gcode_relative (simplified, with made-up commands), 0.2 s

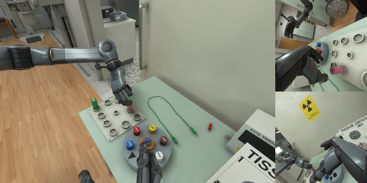R 491 -120 281, 11 95 -29, 99 -9 11, 96, tips 17 -13 122, 29 106 123, 6 107 125, -18 107 121. L 626 196 117, 46 -20 -87, 42 91 1, 47, tips 16 -14 123, 26 -78 125, 6 -78 125, -13 -40 66. Base. Camera 489 -230 554, 29 68 -67, 91 -41 -2

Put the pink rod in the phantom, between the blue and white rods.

T2 G91 G1 X4.2 Y10.2 Z-10.5 A0.1 B-0.2 C-0.1 S48.0
